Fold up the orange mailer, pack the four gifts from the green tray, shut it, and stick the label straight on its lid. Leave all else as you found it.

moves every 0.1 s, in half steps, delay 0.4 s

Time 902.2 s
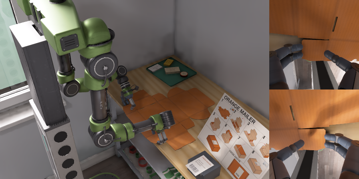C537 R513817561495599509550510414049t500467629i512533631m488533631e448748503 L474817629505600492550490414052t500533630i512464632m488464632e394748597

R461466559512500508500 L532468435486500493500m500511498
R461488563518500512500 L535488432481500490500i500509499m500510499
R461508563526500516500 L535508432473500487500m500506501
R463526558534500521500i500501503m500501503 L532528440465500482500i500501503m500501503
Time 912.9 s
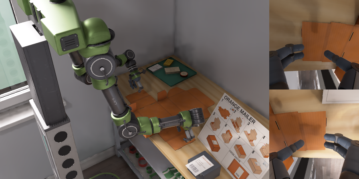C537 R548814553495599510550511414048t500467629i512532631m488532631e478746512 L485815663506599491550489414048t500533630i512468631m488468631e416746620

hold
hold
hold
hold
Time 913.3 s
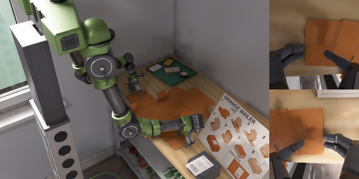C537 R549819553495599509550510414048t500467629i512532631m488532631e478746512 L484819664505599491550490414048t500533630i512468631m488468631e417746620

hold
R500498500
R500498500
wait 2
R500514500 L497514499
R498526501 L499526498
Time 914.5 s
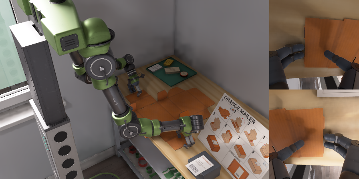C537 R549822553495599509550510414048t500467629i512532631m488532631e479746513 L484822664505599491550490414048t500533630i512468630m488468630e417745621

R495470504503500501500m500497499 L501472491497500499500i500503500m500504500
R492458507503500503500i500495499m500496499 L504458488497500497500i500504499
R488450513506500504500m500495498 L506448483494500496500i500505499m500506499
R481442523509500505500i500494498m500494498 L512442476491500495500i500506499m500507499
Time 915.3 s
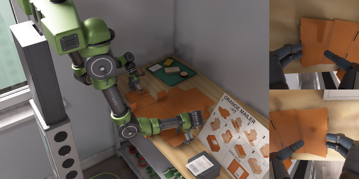C537 R547813556494599511550513414052t500467629i512536631m488536631e477746512 L486813661507599490550488414053t500533630i512464632m488464632e416746618

R463470554523498514500i500493499 L532472440476502488500m500508499
R482478525512500508500i500496500m500496501 L514480471484500493500
R506484487500500500500i500501501m500501501 L493484509497500499500i500499501m500500501
R524502452489500494500i500504501m500504501 L471500546511500506500i500496502m500496502
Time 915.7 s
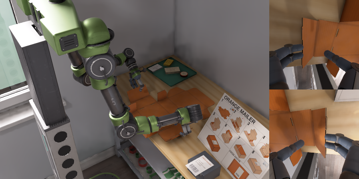C537 R543803564489597521549524416046t500467629i512530629m488530629e475747513 L490803653513597481549477416047t500533630i512470629m488469629e415746617

R534526435483500490500i500505502m500505501 L460524561519500510500i500495502m500495502
R534552435478500487500 L460552561522500513500i500496501
R530570447477500486500 L467572552522500513500
R517582467480500489500 L479582532519500510500
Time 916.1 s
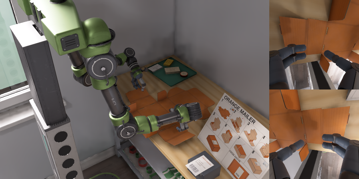C537 R542801565487596523549527417044t500467629i512528629m488528630e475747512 L491801652514596477548473417044t500533630i512472630m488472630e415746617

R504580490491500493500 L493580509m500499500
R484552524509500505500 L512552476491500495500
R467520552528500515500 L529520448474500484500
R458490567539500523500 L537490431461500477500m500505499
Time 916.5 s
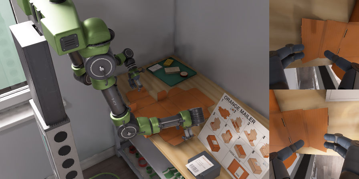C537 R548812555493599512550513414048t500467629i512532631m488531630e477746512 L485812662507599488550486415048t500533630i512468631m488469631e416746619

R457470569543498526500i500485497m500484498 L539472426457502474500i500514499m500514499
R468450554533500519500i500490498m500490498 L533452442467500481500i500510499
R475432540525500514500i500497499m500497499 L523434456477500486500i500503500m500503500
R473426539516500509500 L521424455486500491500
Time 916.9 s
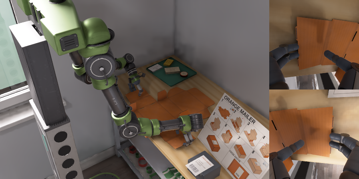C537 R544817561488597521549525416057t500467629i512541632m488540632e479746513 L488817656513597479549475416056t500533630i512460632m488460632e417745621

R469422545511500506500m500501500 L523422450491500493500i500499500m500499500
R462430556505500502500 L531428442
R459438564500500500500 L536438434500500500500
R459454568497500499500 L541454430
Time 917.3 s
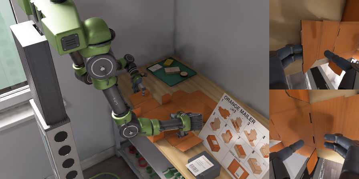C537 R539808570479591536546542422047t500467629i512531630m488531630e477746513 L494808647521591464546458422048t500533630i512469631m488469631e416746619

R457466569497500499500 L542466427503500501500
R457476569 L540476428
R462480561 L534480439500500500500
R488484513 L507482484
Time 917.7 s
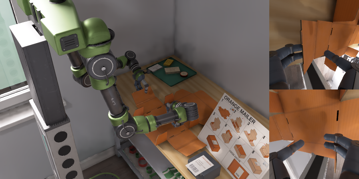C537 R533797580479590537546543422048t500467629i512531630m488532630e473747513 L500797637522591464546457422048t500533630i512468631m488468631e415747614

R519484462 L477484535
R543484425500500500500 L456484572500500500500
R550480411497500499500 L448478585503500501500
R552466410491500495500 L447466588509500505500
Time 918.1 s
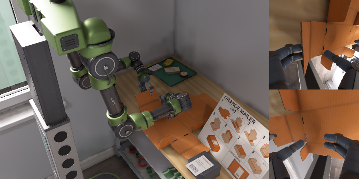C537 R527793589479591536546542422048t500467629i512531630m488532630e471747514 L505794627521591464546458422049t500533630i512467631m488468631e414747612

R548454416486500491500 L449456583514500509500
R532462440486500493500 L463462558514500507500
R517478467 L478478530509500505500
R504492488
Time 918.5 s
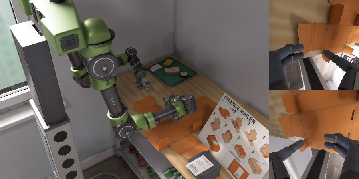C537 R535790576480591535546541421048t500467629i512531630m488532630e473747513 L498790641521591465546459421049t500533630i512467631m488468631e414747615

hold
hold
hold
R481510480493498494500 L540510475509500505500
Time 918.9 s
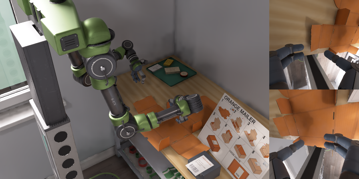C537 R539785569483594530547535419048t500467629i512531630m488532630e475747512 L493786648518594471548466419049t500533630i512467631m488468631e415747617

R467522460486496491500 L580522453517498510500
R452532446480496489500 L609530434522498513500
R452534440480498487500 L617534427525496514500
R450534440480498487500 L620534428525496514500
R450536440480496487500 L620536428525496514500
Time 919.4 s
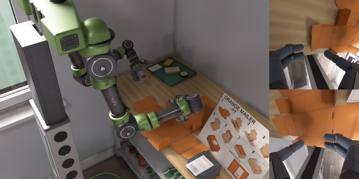C537 R538786567484595528548532418048t500467629i512531630m488532630e472747512 L496787647516595473548468418049t500533630i512467631m488468631e417746617

R449538443480496489500 L618536429524496512500
R452542446480496489500 L609542434523496510500
R463560461486498491500 L583560449518498508500
R473580476489498494500 L552580468
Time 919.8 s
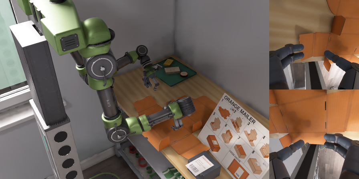C537 R530792557491598516551519416048t500467629i512531630m488532630e460749508 L516793636507599487552485416049t500533630i512467631m488468631e429743616

R484598491 L523598487505500502500
R489602500497500499500 L504604500
R492588507 L494590507
R493564509 L491566510
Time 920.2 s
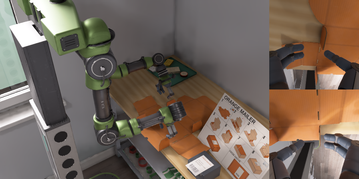C537 R524801548497600506554507416048t500467629i512531630m488532630e451748505 L533801626500600499554499416049t500533630i512467631m488468631e442738615

R490536513 L488536513
R487516516 L488516518
R478504526 L483504526
R474500536 L478500537
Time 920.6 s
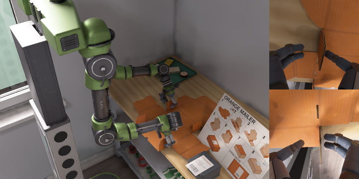C537 R522817548497600504554505416048t500467629i512531630m488532630e452749505 L535818625499600500554500416049t500533630i512467631m488468631e447736616

R470498544500502500500 L475498545500502500500
R470498549 L474498547
R470500549 L474498547
R469500547502502499500 L476498546502502499500
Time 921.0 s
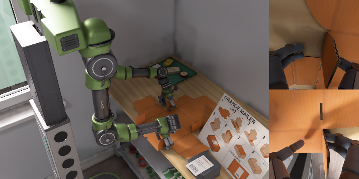C537 R520821552497600504554505416048t500467629i512532630m488532630e451748505 L533821629500600500554500416049t500533630i512467631m488468631e446736618

R469498547502504499500 L476498546
R467498548 L474498547500504500500
R467498548 L473498545
R467500548500502500500 L474498547
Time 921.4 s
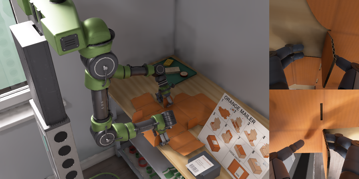C537 R515821560497600504553505415048t500467629i512532630m488532630e450748503 L529821637500600500553500415049t500533630i512467631m488468631e444736621

R469500547 L476498546500502500500
R472494543 L477494544
R483474526503502501500 L486474525
R496446506 L497448503
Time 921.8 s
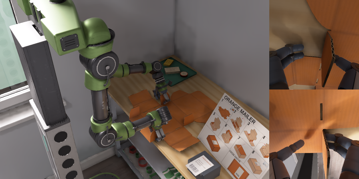C537 R510821568498600504552505415048t500467629i512532630m488532630e450748502 L525821645500600500551500414049t500533630i512467631m488468631e442736624

R503416490 L503416490
R509396484 L500396489
R529404475 L479402502
R558426466 L453424517497500499500
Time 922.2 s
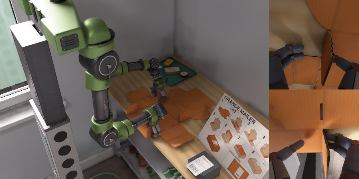C537 R506818575498600504551505414048t500467629i512532630m488532630e451748502 L522819651501600500551500414049t500533630i512467631m488468631e441737625

R593456452 L424456535492500497500
R615480443501500502500 L403480548490500497500
R622500440 L391502550492500497500
R618518440503500501500 L391516546492500497500
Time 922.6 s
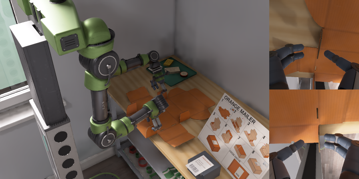C537 R509803572498600505550506414048t500467629i512532630m488532630e450748502 L520803651501600500551500414049t500533630i512467631m488468631e435740623

R605534445503500501500 L398534537494500496500
R595548451503500501500 L406548529495500498500
R585556455503500501500 L410558523495500498500
R577558461503500501500 L418560520
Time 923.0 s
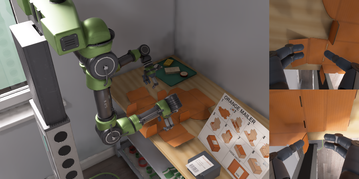C537 R528800563496600506550507414048t500467629i512532630m488532630e461749509 L505800658503600496551495414049t500533630i512467631m488468631e425744622

R552542473 L442542512
R526522485 L468522506
L487506501500502500500
L496500500
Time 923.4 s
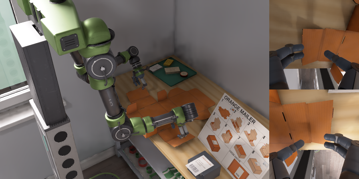C537 R544808554495600509550510414048t500467629i512532630m488532630e474747512 L489808663506600492551490414049t500533630i512467631m488468631e417746620

hold
hold
R493508503 L509502490
R488516507500502500500 L517506478500502500500
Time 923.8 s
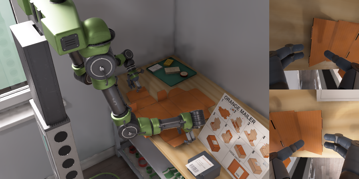C537 R549812552495599509550511414048t500467629i512532630m488532630e477746512 L483812665506599491550490414049t500533630i512467631m488468631e416746620

R485518510 L519508473
R486512514 L514508477
R490500513 L509500484
R492488512503500501500 L504492488497500499500
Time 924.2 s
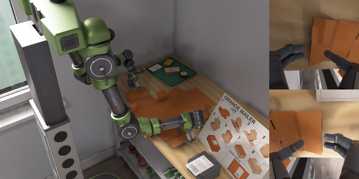C537 R549813552495599509550510414048t500467629i512532630m488532630e477746512 L484813664506599491550490414049t500533630i512467631m488468631e416746619

R492476512505500502500 L504484488494500496500
R489468515509500505500 L507476484491500495500
R485462521511500506500 L511468478489500494500
R481460527514500507500 L516462470488500492500
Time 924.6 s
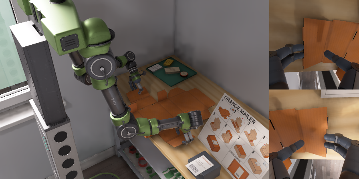C537 R547815554495599509549510414048t500467629i512532630m488532630e476747512 L487814660505599491549490414049t500533630i512467631m488468631e416746619

R477458535516500509500 L519460462486500491500
R474460543519500510500 L523460456483500490500
R471466546520500511500 L524466452481500490500
R471474546520500511500 L524474454481500490500
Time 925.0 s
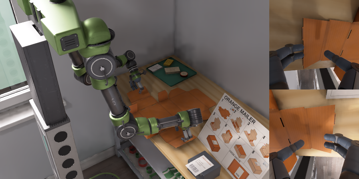C537 R545809558492599514549516414048t500467629i512532630m488532630e475747512 L488810658508599486549484414049t500533630i512467631m488468631e416746618

R480482532 L518484465486500493500
R490490517 L510490481491500495500
L501496493
hold
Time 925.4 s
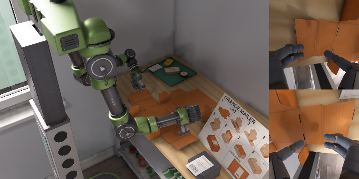C537 R541803565487596524548527417048t500467629i512532630m488532630e474747512 L493803650514596477548473416049t500533630i512467631m488468631e416746617

hold
R480506536497500499500 L490504513506500504500
R460514572494498496500 L484508524514498507500
R443518600491498493500 L479512534519498510500
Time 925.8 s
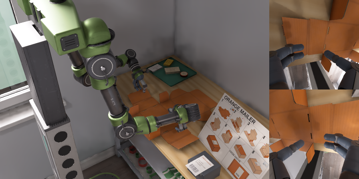C537 R539802568484595528547532418048t500467629i512532630m488532630e474747512 L495802647516595472547468418049t500533630i512467631m488468631e416746617

R440518608489498494500 L476514538520498511500
R438520609489498494500 L474516538520498511500
R441524606491498493500 L477518535517498510500
R450534589 L484530524510498504500
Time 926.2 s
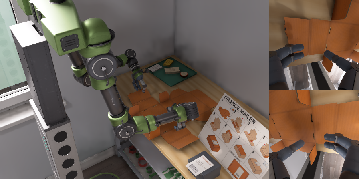C537 R535803576485595526548530417048t500467629i512532630m488532630e472747514 L493803649514596476548472417049t500533630i512467631m488468631e415746617

R458546573497500497500 L490542513502498499500
R465556557 L494554502494500496500
R471560546 L499556498491500495500
R481550529 L504542488491500495500
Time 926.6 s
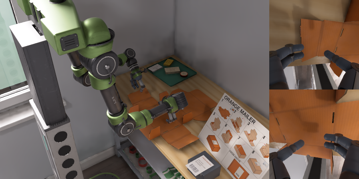C537 R526807594489598519550522416048t500467629i512532630m488532630e471747518 L489806656508599487550484415049t500533630i512467631m488468631e415746617

R490538513 L510522481491500495500
R494526502 L513508473494500496500
R497520499 L514498471494500496500
R499512498 L514484471491500495500
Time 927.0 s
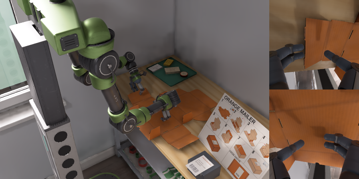C537 R520817604489598517550520416048t500467629i512532630m488532630e473746522 L489815657510598484550481416049t500533630i512467631m488468631e416746619

R499508498i500501501m500501501 L516466474488500492500
L514452477486500491500
Ri500502502m500502502 L513444478484500491500
L515436472483500490500
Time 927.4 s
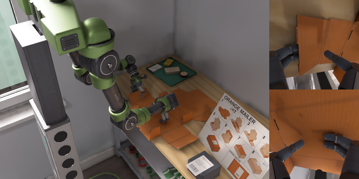C537 R519821605489598518550521416047t500467629i512531629m488531629e474746523 L491817653512597480550476417049t500533630i512467631m488468631e417746618

Ri500502503m500502503 L520430464483500490500
L529430449483500490500
Ri500503503 L536436438486500491500
Ri500503503m500502503 L541446430489500494500i500501499m500501499
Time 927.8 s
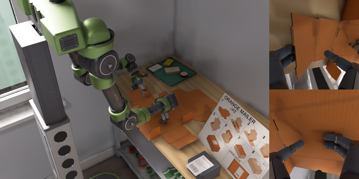C537 R519821605490598517550520416047t500467629i512531629m488531629e474746523 L493809648517594472549467419049t500533630i512467631m488467631e416746618

L545456424491500495500m500502499
Rm500503503 L548470420
Ri500503503 L547480419495500498500i500501500
Ri500504503 L546490421
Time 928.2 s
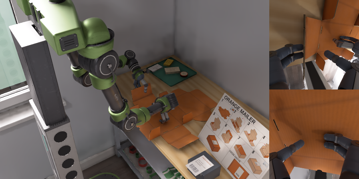C537 R519821605490598517550520416047t500467629i512531630m488531630e474746523 L498798640522590464546457422049t500533630i512467631m488467631e415747615

L538496433
L508496482
L476492538502500499500i500500501m500500501
R499508498 L453488577505500502500
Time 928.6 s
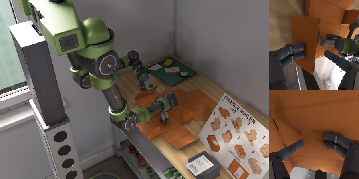C537 R519821605490598517550520416047t500467629i512531631m488531630e474746523 L506792627524589461546454424048t500533630i512468630m488468630e415747612

R499504498i500505502m500504502 L444484591508500503500
R501488493 L449470587514500507500
R509468484m500504502 L459458570520500511500
R526448453500500500500 L486466523520500513500
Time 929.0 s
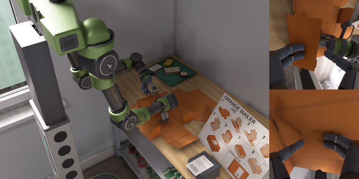C537 R519821605490598517550520416047t500467629i512531631m488531631e474746523 L507791625524589461546454424047t500533630i512469630m488469630e415747612

R545434419i500499499m500499499 L511484474518500512500
R558432393497500499500i500497498m500497498 L532502435515500511500
R565434383497500497500 L542510423514500507500
R568446380495498498500 L545522419511500506500
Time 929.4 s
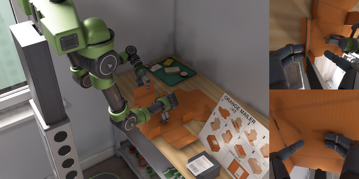C537 R520818604490598517550520416051t500467629i512535632m488535632e473746521 L499787639520593468548463420048t500533630i512468631m488468631e415747614

R572462378495498498500 L546536421509500505500i500499500
R575486375492500497500 L545554424508500503500
R576508372492500497500 L544566426
R575522371492500497500 L542576427504500500500m500499500
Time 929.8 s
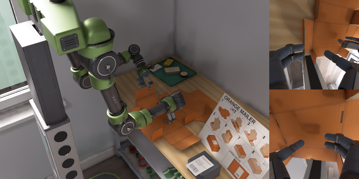C537 R530807587491598517550519416049t500467629i512533631m488532631e471747516 L504787630514596477550473417048t500533630i512468631m488468631e415747611

R572528374492500497500 L540578428
R560534396 L536580434503500501500
R544540422 L531580442i500501500
R525548455 L526578453m500501500
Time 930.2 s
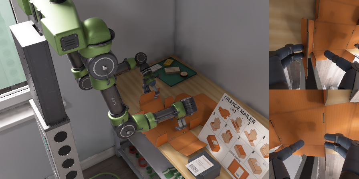C537 R543805566492599514551516415049t500467629i512533631m488532631e475747513 L512796617511598481550478416048t500533630i512468631m488468631e418747609

R511550478 L520578458
R502538495 L513554473i500504499m500503499
L507528484i500505499
hold
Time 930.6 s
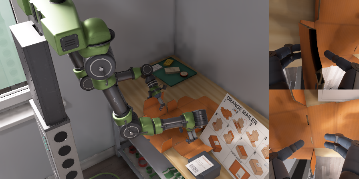C537 R552811549493599512551513415049t500467629i512533631m488532631e482745512 L519809607510598483550480416051t500533630i512465631m488466631e422746608

R497500499499500498500 Li500505499m500503499
L497500499i500505498m500504499
hold
Li500505498
